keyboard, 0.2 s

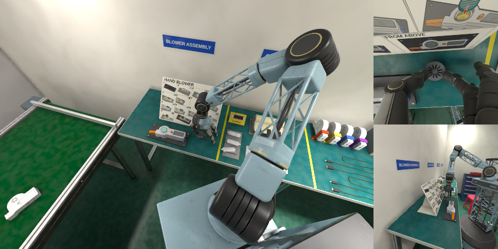R 92 862 615, 1 100 0, 91 -1 -41, 31, tips 0 -28 176, 30 98 175, 0 27 179, -30 98 175. Camera 1714, 0 78 62, 100 0 0

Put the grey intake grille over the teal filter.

> a2 r8 q1 x15 index 0 -3 1 ring 0 -3 1
